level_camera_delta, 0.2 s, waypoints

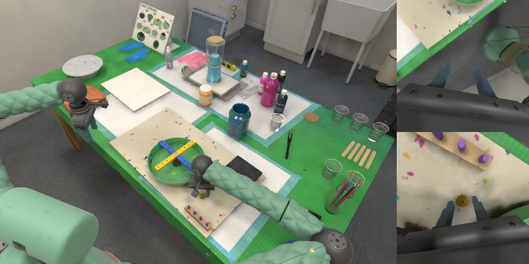R 13 1027 604, 0 100 0, -99 0 11, 42. L -432 744 718, 1 100 0, 0 0 -100, 57. Base. Camera 1061, 0 72 69, 100 0 0

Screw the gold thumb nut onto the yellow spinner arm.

R501508500500500500500 L500500500500500500500
